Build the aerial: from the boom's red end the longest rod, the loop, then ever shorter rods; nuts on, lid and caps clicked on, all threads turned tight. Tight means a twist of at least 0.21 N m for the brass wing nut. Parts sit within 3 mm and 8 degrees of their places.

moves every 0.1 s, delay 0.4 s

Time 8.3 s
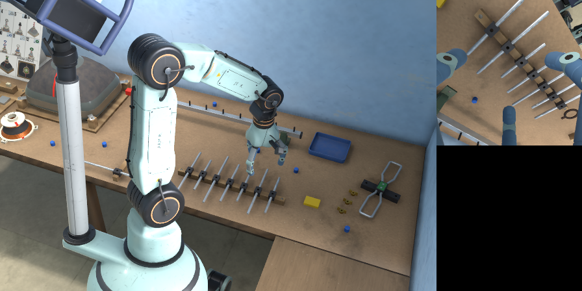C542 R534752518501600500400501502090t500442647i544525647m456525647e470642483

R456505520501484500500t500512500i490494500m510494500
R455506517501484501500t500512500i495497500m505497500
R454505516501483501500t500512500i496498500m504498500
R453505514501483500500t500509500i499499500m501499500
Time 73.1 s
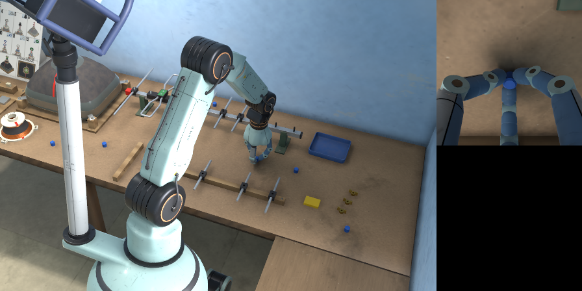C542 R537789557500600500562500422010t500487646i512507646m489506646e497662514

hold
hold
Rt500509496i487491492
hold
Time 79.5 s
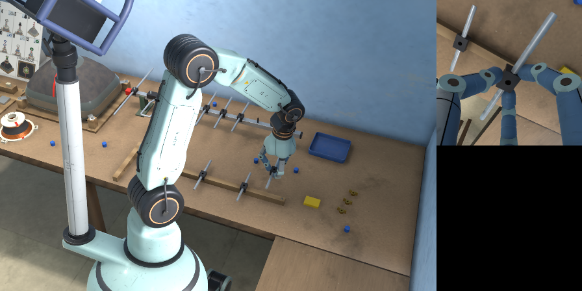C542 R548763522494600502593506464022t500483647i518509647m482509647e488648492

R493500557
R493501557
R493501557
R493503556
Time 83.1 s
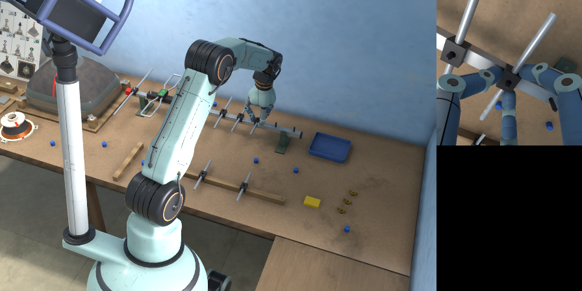C542 R540771588495600503593505463027t500481647i520511647m480511647e498669523

hold
R500499500i499499500
R500493500
R500482500
R495477494
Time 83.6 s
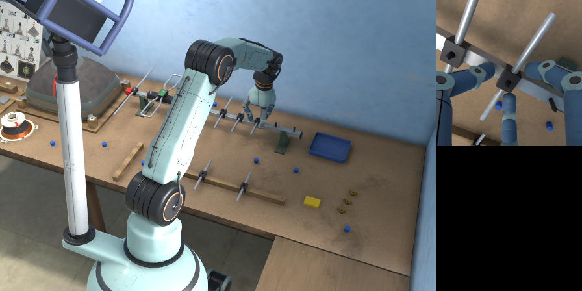C542 R540771588495600503593505463039t500473646i524514647m476514647e498669523

R485478482
R475485470
R467493462
R462498457
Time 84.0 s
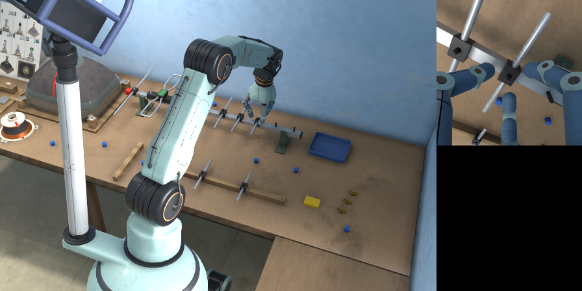C542 R539765587495600503593505463039t500473646i524513647m476514647e497666520

R461500455499499501500
R462500456
R462500456
R462501456
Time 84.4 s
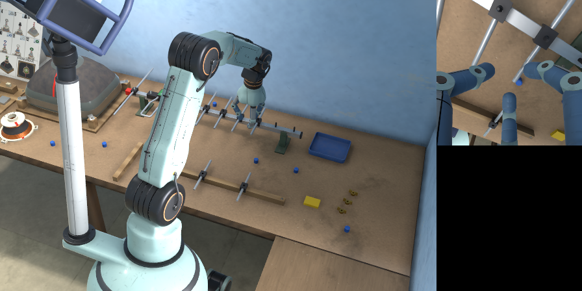C542 R528761574496600503593505464039t500473646i524513647m476514647e490657511

R461504456
R463511459499500502500
R466521464
R475527473
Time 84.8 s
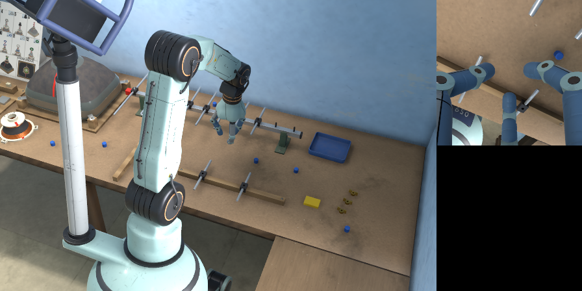C542 R509761551495600503593506464039t500473646i524513647m476514647e476645491

R485527485
R493520495
R498510500
R500502500
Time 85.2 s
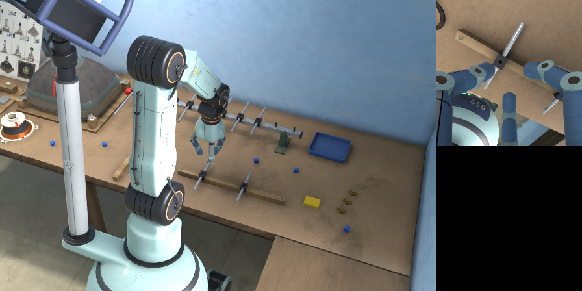C542 R495767537494600503593507464039t500473646i524513647m476514647e470642482

hold
hold
R500512502
R500524503
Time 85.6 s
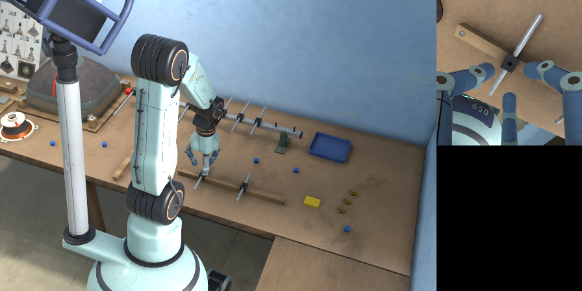C542 R492774534494600502593507464038t500473646i524513647m476514647e472643485

R500526503
R499521502
R499512500501501500500
hold
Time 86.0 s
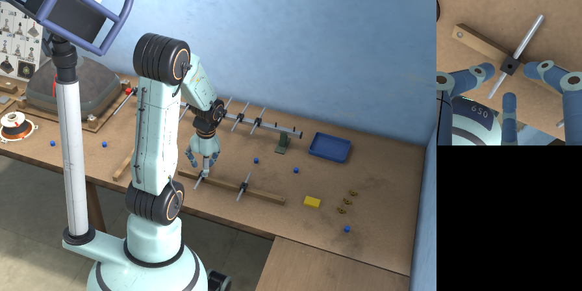C542 R492778535493600502593507464038t500473646i524513647m476514647e473644487

hold
R499500501t500504501i495497500m505497500
R499499502
R499499501t500505500i495497499m505497499
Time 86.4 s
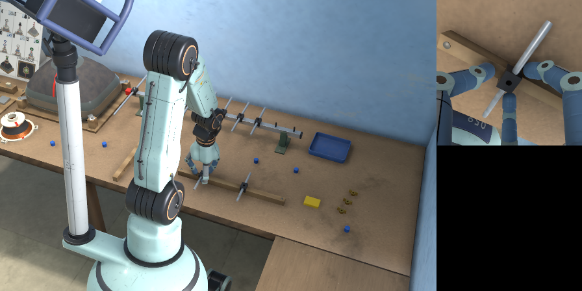C542 R492785535493600503593508464038t500473646i524513647m476514647e477647495

Rt500506500i495497500m505497500
Rt500506500i495497500m505497500
Rt500506500i499500500m501500500
Rt500506499i500501499
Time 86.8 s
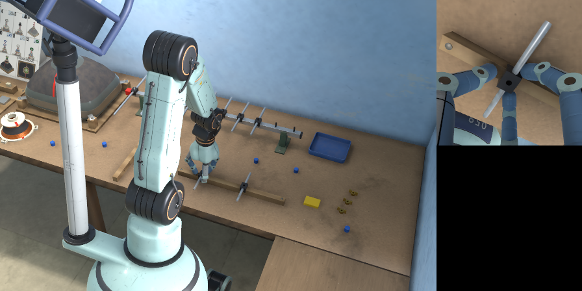C542 R492785536493600503593507464031t500476647i520511647m480512647e477646495

R501499500t500503498i494498497m506497497
R502491499t500505497i489494495m511493495
R503481499t500507496i485491493m515491493
R505469500t500508496
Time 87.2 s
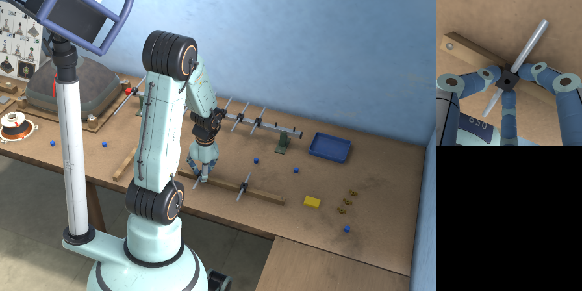C542 R491785536493600503593507464025t500481647i519510648m481511648e477646495

R509461503i486494494
R519458511m514494494
R529460519t500508497
R538472527
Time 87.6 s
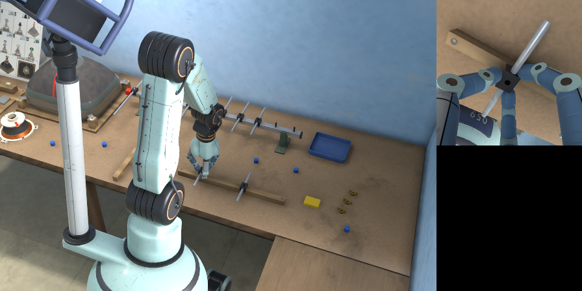C542 R493779535493600503593507464022t500482646i518509647m482509647e475645491

R543485533
R546494536
R547499536
R547501536
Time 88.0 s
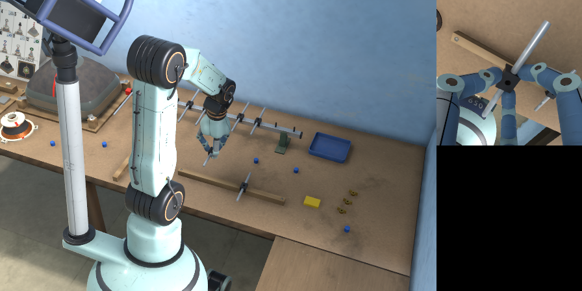C542 R505760543493600503593507463022t500483646i518509647m482509647e472643485

R547501536
R547501536
R546501535
R544504534m515495494
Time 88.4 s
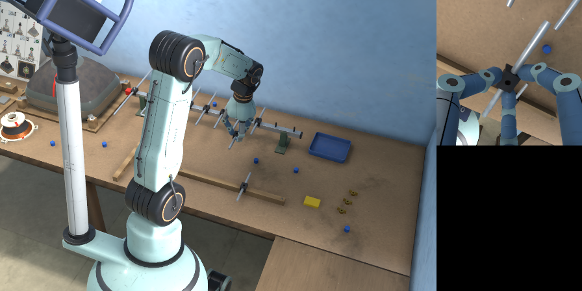C542 R525759559493600502593508463022t500483646i518509647m482510647e484649500

R541507532
R531512524
R519514515
R508509507
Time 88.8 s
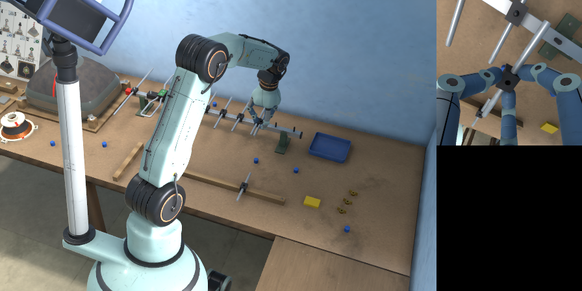C542 R546760574493600502593508463022t500483646i518509647m482510647e497661513

hold
Rt500507497i485495494m515494493
hold
hold
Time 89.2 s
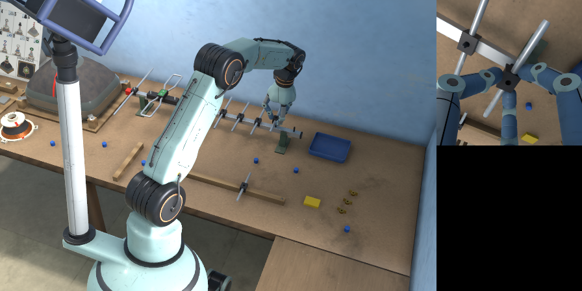C542 R555764582493600502593507463022t500483646i518509647m482510647e504670520

R499502500499501498500
R499503499499502496500
R500504500499502497500
R500505500
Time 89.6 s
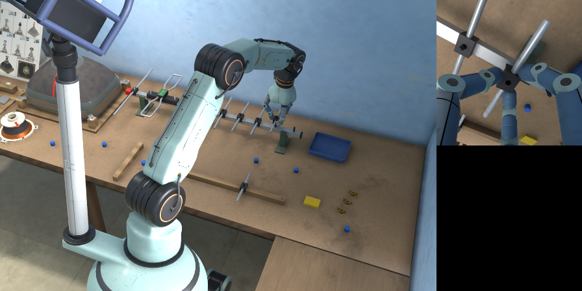C542 R555764582493600503593507463022t500483646i518510647m482510647e505670520

R500506500
R500506500
R500506500
R500506500
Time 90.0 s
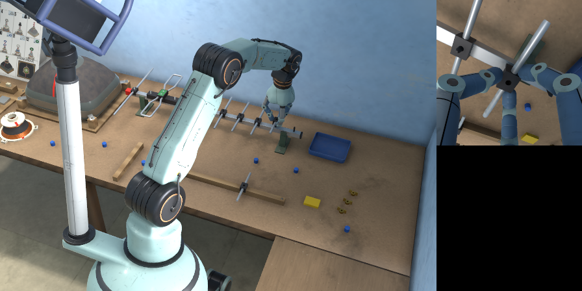C542 R555766582497600501592503461022t500483646i518510647m482510647e504670520

R500505500
R500505500
R500506500
R500506500
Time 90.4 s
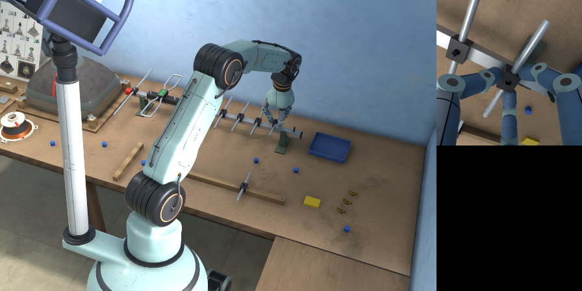C542 R555769582497600501592503461022t500483646i518510647m482510647e504671521

R500503500t500506497i484496493
R500500500
hold
hold
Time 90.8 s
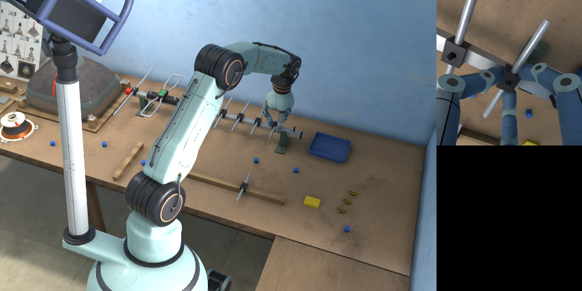C542 R555771582497600501592503461022t500483646i518510647m482510647e505672522

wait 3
Rt500505498i486495494m514495493
Rt500502500i494498498m507498498
Rt500499500i501500500m499500500
Rt500497500i502501500m498501500
R500500500t500495500i504502500m496502500
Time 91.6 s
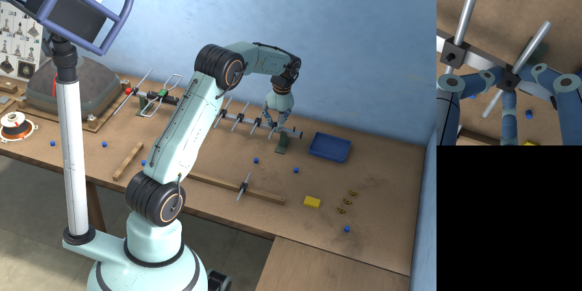C542 R555771582497600501592503461022t500484646i518510647m482510647e505672522

Rt500491500i506504499m494503499
Ri504503499m496503499
Rm498501499
hold
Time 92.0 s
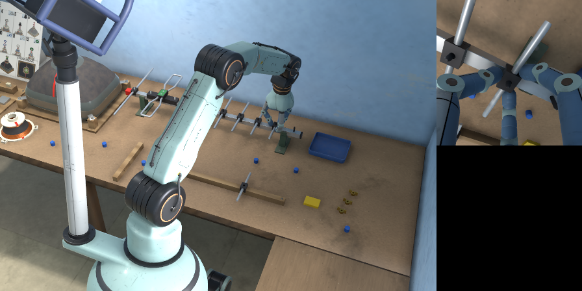C542 R555771582497600501592503461027t500481646i520511647m480511648e505672522

hold
R500499500i499499500
R500491500
R500480499
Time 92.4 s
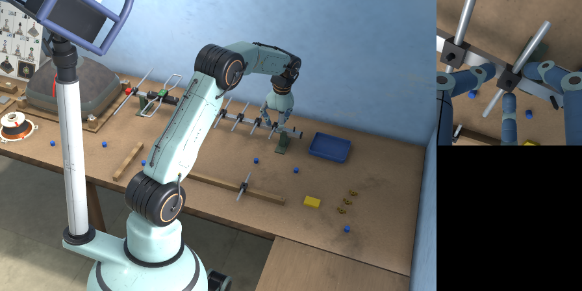C542 R555771582497600501592503461039t500473646i524514646m476514647e505672522

R496477490
R490480478
R483488465500499501500
R478495455
R477499450500499501500
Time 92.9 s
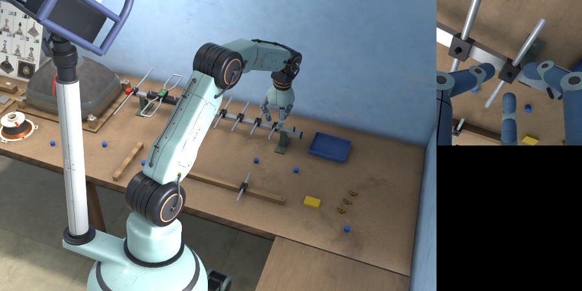C542 R555764580497600501592503461038t500473646i523513646m476514646e503668519

R477500448
R477500449499499501500
R476500449499498502500
R476502449
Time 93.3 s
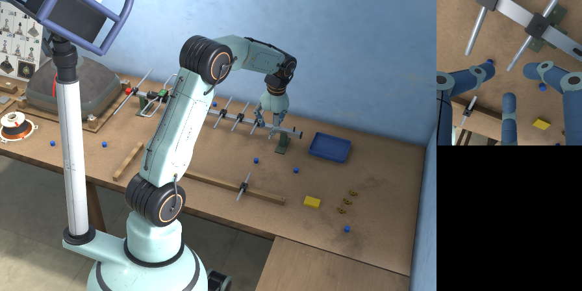C542 R547761565496600502592504462038t500473646i523513646m476514646e496659510

R476505450500499501500
R478513454500499501500
R480523461499499501500
R486527474499499501500
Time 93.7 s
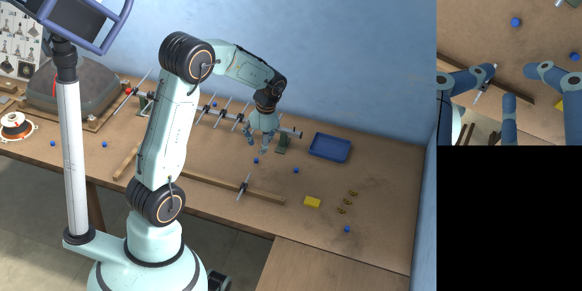C542 R535761539495600502593506464038t500473646i523513646m476514646e483647494

R493524488
R497516496
R499506499
hold
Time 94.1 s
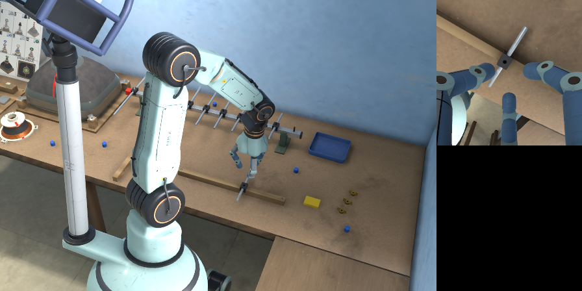C542 R527770522494600503594507466038t500473646i523513646m476514646e478645489

R500500500
hold
R500509502
R499521504500501500500
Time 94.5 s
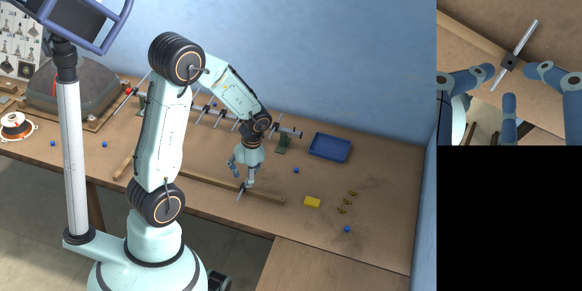C542 R526774521493600502594507466038t500473646i523513646m476514646e481646490

R499526503500502500500
R499524502
R499515501
R500506500
hold
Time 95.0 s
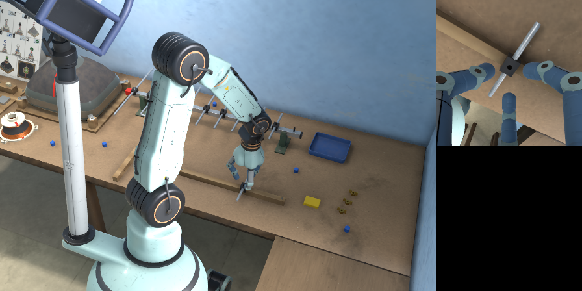C542 R526780522493600502593507465038t500473646i523513646m476514646e486648495

Rt500500501
Rt500501501i498499500m502499500
R499500500t500504500i496498500m504498500
R499500501t500505500
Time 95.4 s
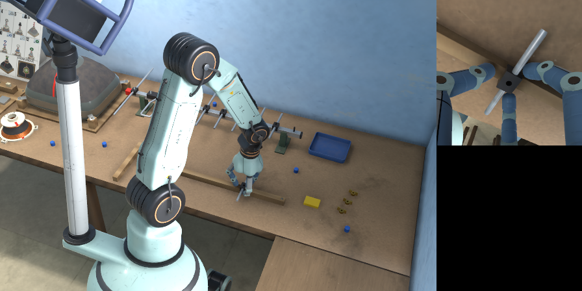C542 R525785522493600502593507464038t500473646i523513646m476514646e488649497

R499500501t500505500i496498500m504498500
Rt500505500i496498500m504498500
Rt500505500i496498500m504498500
Rt500505500i500500499m500500499
Rt500505500i500501500m500501500
